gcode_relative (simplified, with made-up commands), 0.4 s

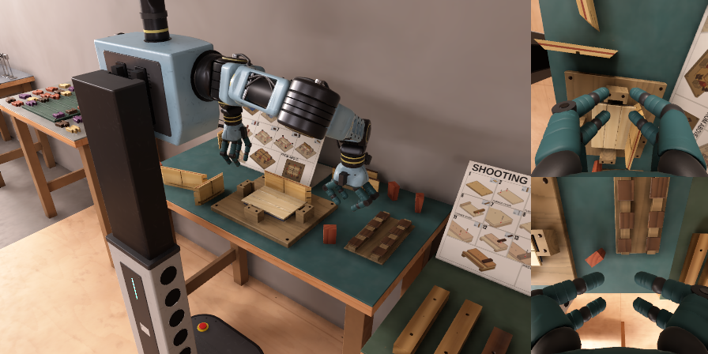R 259 -453 150, 0 0 -100, 0 -100 0, 32, tips 19 -24 109, 19 24 110, -19 24 109, -19 -25 109. L 304 8 139, 2 -1 -100, 99 12 2, 26, tips 19 21 131, 19 -21 131, -19 -21 131, -19 21 131. Base. Camera -592 -915 781, 65 58 -49, 65 -76 -4

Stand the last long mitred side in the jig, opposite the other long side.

T1 G91 G1 X-0.1 Y-0.3 Z-0.1 A0.0 B0.0 C0.0 S32.5
T2 G91 G1 X-46.7 Y102.1 Z-9.8 A0.3 B0.2 C5.8 S26.2
